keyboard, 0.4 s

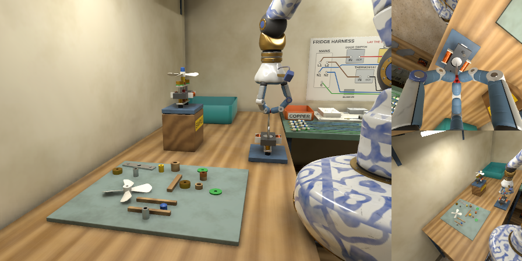R 218 155 842, 0 100 1, -97 0 23, 9, tips 0 -12 131, 10 6 131, -11 6 132. Base. Camera 290, 0 24 97, 100 1 0

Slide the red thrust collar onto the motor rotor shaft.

> f26 x9
